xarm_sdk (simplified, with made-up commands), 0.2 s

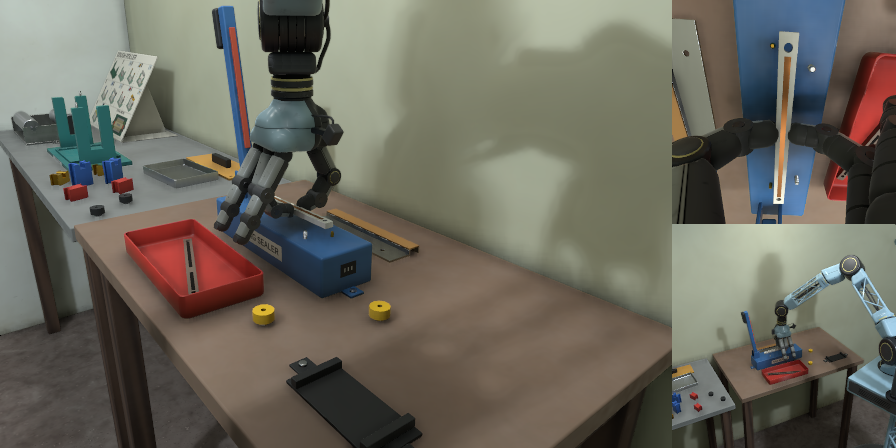R 753 104 79, 1 0 -100, -96 29 -1, 8, tips 0 -18 157, 30 108 170, 0 13 159, -30 108 170. Camera 171 -388 355, 76 54 -36, 58 -81 1
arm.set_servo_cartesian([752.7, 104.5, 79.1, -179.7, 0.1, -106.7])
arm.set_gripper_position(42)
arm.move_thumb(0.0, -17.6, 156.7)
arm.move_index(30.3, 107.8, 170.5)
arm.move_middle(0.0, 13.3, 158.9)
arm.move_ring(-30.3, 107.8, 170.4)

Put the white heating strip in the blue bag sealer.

arm.set_servo_cartesian([757.4, 102.8, 77.9, -179.8, 0.4, -106.7])
arm.set_gripper_position(0)
arm.move_thumb(0.0, -6.4, 150.9)
arm.move_index(30.3, 108.0, 170.6)
arm.move_middle(0.0, -5.6, 147.9)
arm.move_ring(-30.3, 108.3, 170.0)
